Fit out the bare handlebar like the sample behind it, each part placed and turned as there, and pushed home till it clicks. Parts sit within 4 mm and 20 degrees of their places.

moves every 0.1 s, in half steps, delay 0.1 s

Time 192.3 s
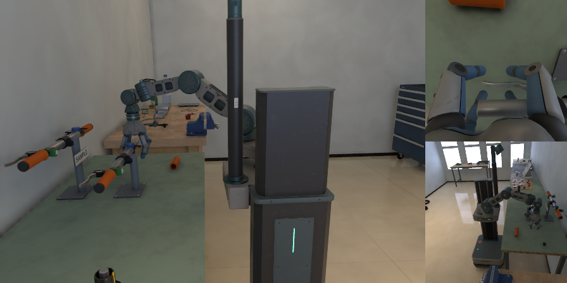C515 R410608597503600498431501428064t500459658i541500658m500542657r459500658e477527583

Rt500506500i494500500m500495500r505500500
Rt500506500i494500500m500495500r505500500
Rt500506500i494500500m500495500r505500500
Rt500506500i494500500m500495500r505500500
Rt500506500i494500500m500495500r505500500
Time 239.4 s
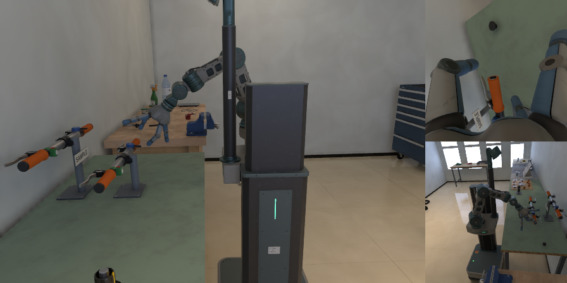C515 R419588607435576505541541419101t500441658i624500638m500562658r376500638e522504622

R452550599478538482500t500512500m500489500
R448548586477534474500t500512500m500488500
R447544574477530468500t500507500m500488500
R446542564479528466500t500506500m500488500
R447540553483524468500t500506498m500493498
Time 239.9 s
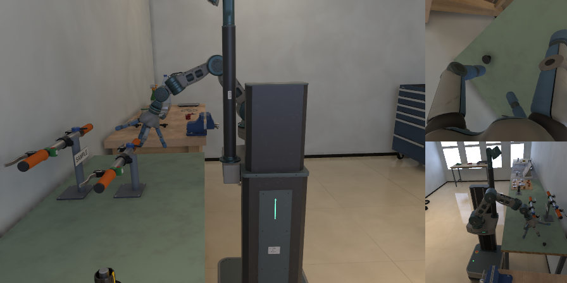C515 R406601631455589506518515403067t500458658i624500638m500545658r376500638e504512629

R450536541487520469500t500519494i497500502m500475491r502500502
R455532531489516475500t500506498i499500500m500490497r501500500
R460526520492512481500t500495502i501500499m500503502r499500499
R465522512494510484500
R475514507497506488500r499500499
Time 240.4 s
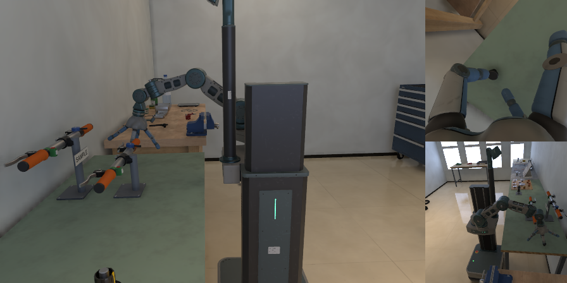C515 R395610640479598500505501400049t500465656i623500638m500533656r377500639e480526632

R486508503
hold
hold
hold
R498512498t500505500m500495500
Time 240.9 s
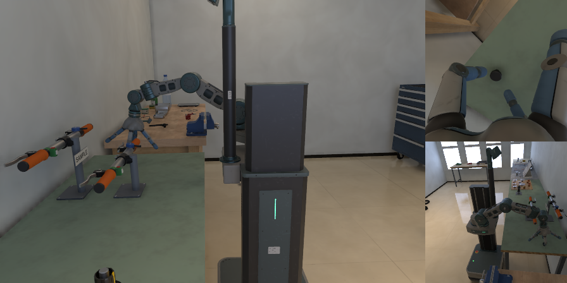C515 R393612640483598500503500400057t500462657i624500638m500538658r376500638e474531632

R496524500
R494530501t500505500m500495500
R494528501t500505500m500495500
R496526498t500505500m500495500
R498522498t500505500m500495500
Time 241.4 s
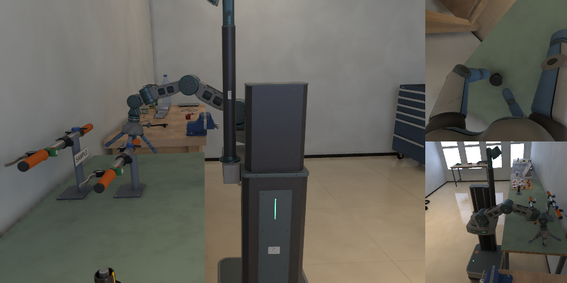C515 R391618640483598500503500400043t500469658i624500638m500531658r376500638e472534632

R498514500t500505500m500495500
Rt500505500m500495500
Rt500505500m500495500
Rt500505500m500495500
Rt500505500m500495500
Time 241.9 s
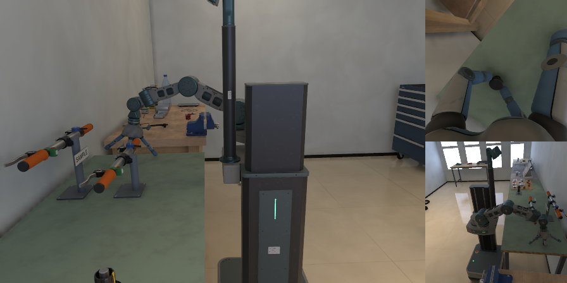C515 R391621640482598500503500400029t500476658i624500638m500525658r376500638e471536632

Rt500508496i498500501m500487494r501500501
Rt500523486i494500505m500464477r504500504
Rt500535473i493500506m500449454r507500506
Rt500537471i493500505m500447448r507500506
Ri493500505m500446447r507500505
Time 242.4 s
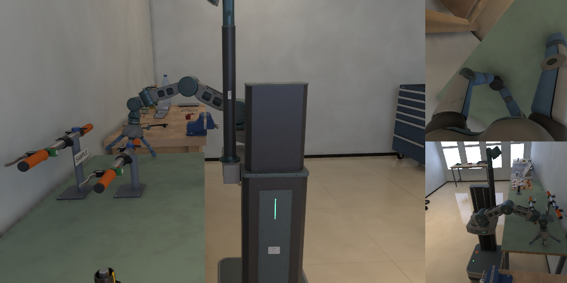C515 R391621640483598500503500400023t500481655i619500643m500523657r381500642e471536632

R500496498t500535474i493500505r507500505
R500478498500502500500i493500505r507500505
R502456496500504502500i493500504r507500505
R505436485502506504500i493500504r507500505
R509422469503510508500i494500504r507500504
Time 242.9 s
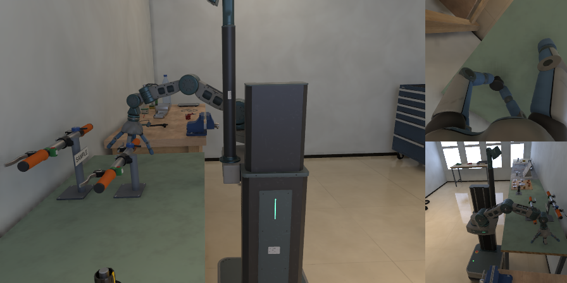C515 R391615640481598500501501400022t500481655i608500650m500523658r391500650e472533632

R515416448503516510500
R522418434503520510500t500535475i495500503
R522426421501520510500i494500503m500446446r504500502
R524432413499520512500
R525438409495522513500i496500502r504500502e545468463
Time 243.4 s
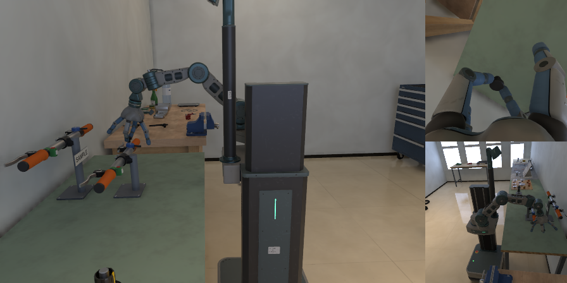C515 R395594623473596506485502401022t500481655i600500654m500523657r398500654e483520623

R527442407491524511500
R527446407487522509500
R525450405483522508500r502500501
R527452403479522506500
R526456401474520505500
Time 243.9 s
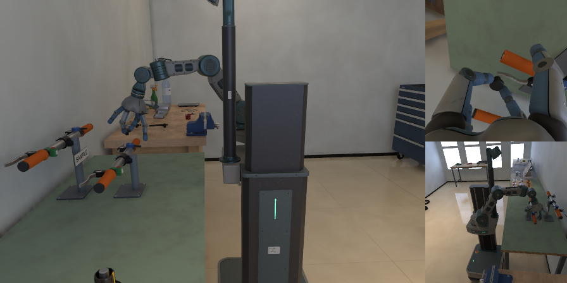C515 R401579598464593502465489407022t500481655i598500656m500523657r401500656e494512614

R526458401470520503500
R527460403466520501500
R529464403462518498500
R528468401457516496500
R526472401457514494500t500534476m500446445
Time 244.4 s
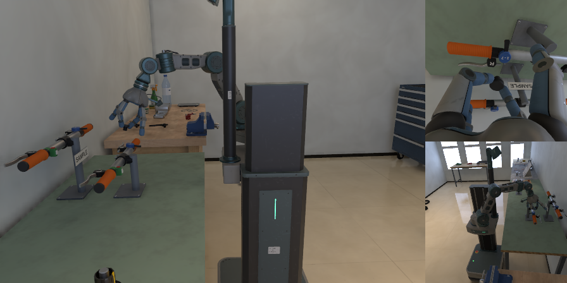C515 R408568571461590482449462423022t500481655i597500656m500523657r402500656e500508612

R527474403457512494500
R526478401457510492500
R526486401457508490500
R525498403457506488500
R523510409461504490500m500446444
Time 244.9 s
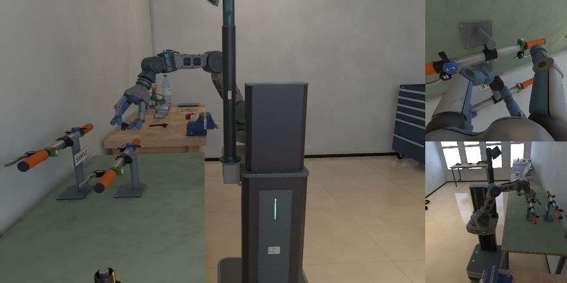C515 R415563543463580453438441448022t500481655i597500656m500522657r402500656e500508611

R519524432469504491500
R512532457477502494500
R504522481488500497500
R502508496
R500502500
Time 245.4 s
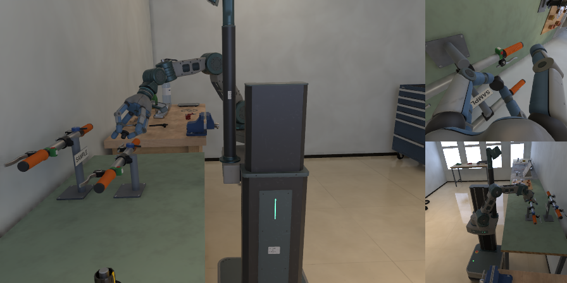C515 R419567530466571439433436462022t500481655i597500656m500522657r402500656e499510609

hold
hold
hold
B502500500
B509500500
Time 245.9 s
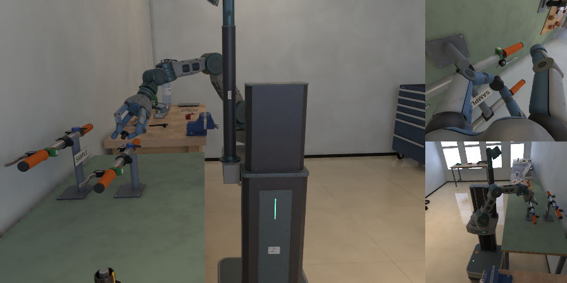C515 R419568530466571438434436462022t500481655i597500656m500522657r402500656e499510609

B519500500
B529500501
B538500501
B546500502
B552500502
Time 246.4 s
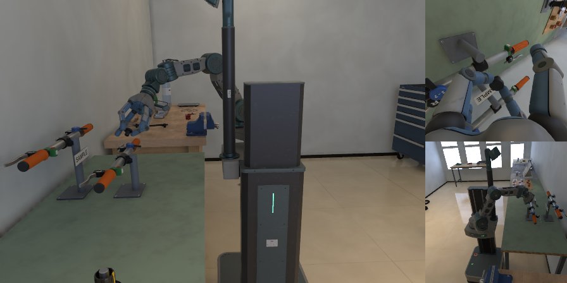C515 R419568544466571438434436462022t500481655i597500656m500522657r402500656e499510621

B557500502
Rt500534477m500446443 B562500503
B565500503
B566500503
B566500503
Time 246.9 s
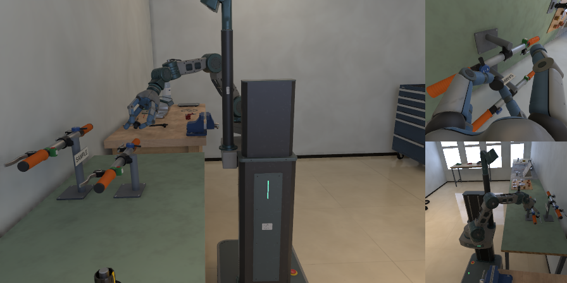C515 R419568577467571438434436461022t500480656i597500656m500522657r402500656e498510653

B564500503
B561500503
B556500503
B550500503
B542500502
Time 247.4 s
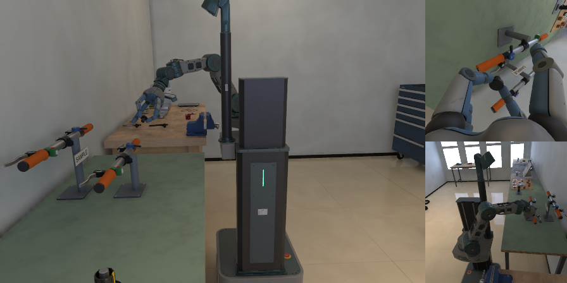C515 R420568610467571438434435461022t500480656i597500656m500521657r402500656e498510688

B534500501
B525500501
B516500501
hold
hold
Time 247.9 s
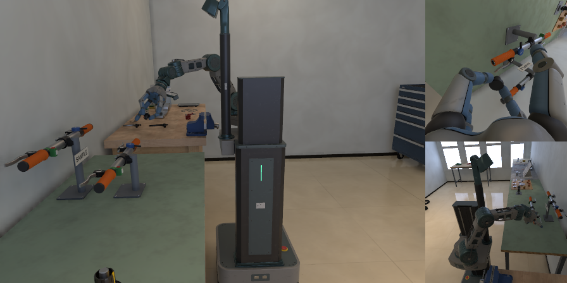C515 R420568624468571437435435460022t500480656i597500656m500521657r402500656e497510705

hold
hold
hold
R494514498492498501500
R488532499484496499500
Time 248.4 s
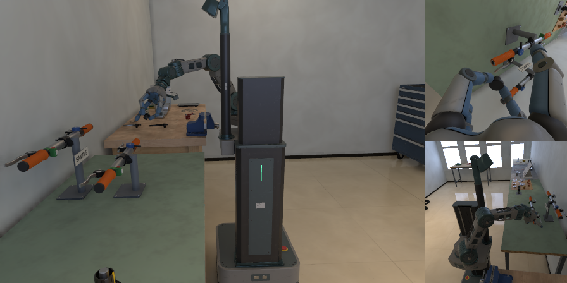C515 R420568623468571437435435461022t500480656i597500656m500521657r402500656e497510705

R484542499476496498500
R484546497472494498500
R484544497470494500500
R484542497468494500500
R484540495468494500500
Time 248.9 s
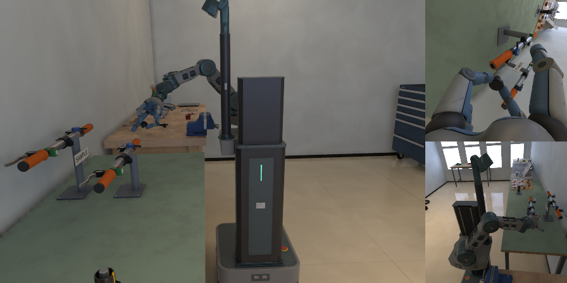C515 R415579622472554421436428474022t500480656i597500656m500521657r402500656e489517707

R485540491468492498500
R487540489468492498500
R487540487468494500500
R489542483470494500500
R490542479470494500500
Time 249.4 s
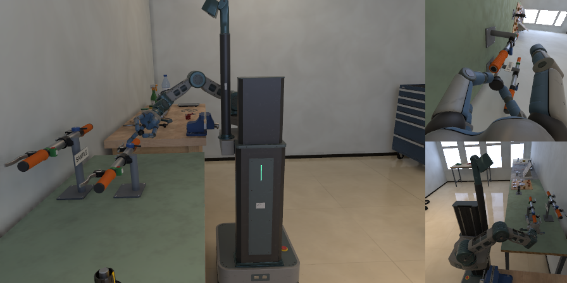C515 R412589619477529407437423491022t500480656i597500656m500521657r402500656e475532708

R492536476476496500500
R496524478482498499500
R501512486490500501500
hold
hold
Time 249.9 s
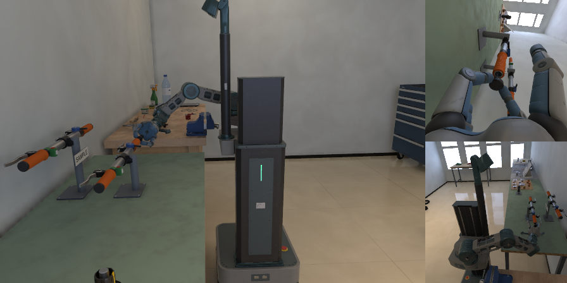C515 R410595614479514403437422502022t500480656i597500656m500521657r402500656e466548705

hold
R499498490502498500500
R499498482504496500500
R498498478504496500500
R499498482
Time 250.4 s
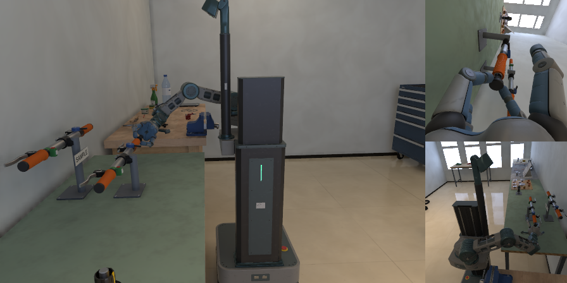C515 R410595611481515403437422500022t500480656i597500656m500521657r402500656e466548704

R499500486
R497500490m500446442
R498500494
R502500498
hold
